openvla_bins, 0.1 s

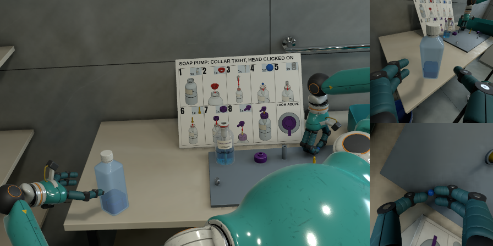R 424 88 1780, 7 87 48, -74 37 -57, 11, tips 0 -15 129, 12 13 130, -12 13 130. L -269 169 1485, 63 -5 78, 76 27 -60, 90, tips 0 54 145, 12 -53 147, -12 -53 146. Base. Camera 1768, -7 -88 -48

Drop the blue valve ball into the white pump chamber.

128 128 128 128 128 128 10 128 129 128 128 127 128 128 126 128 128 128 128 128 128 128 184 128 128 128 128 128 128 128 128 128 128 128 128
